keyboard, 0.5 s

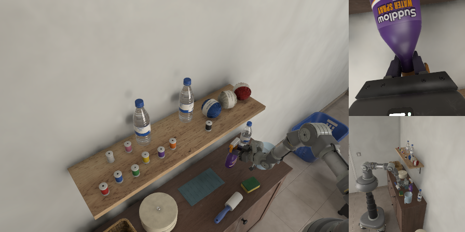R 342 1127 930, -71 30 64, -67 0 -74, 32. Camera 2111, 0 68 73, 100 0 0

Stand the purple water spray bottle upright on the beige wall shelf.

> x32
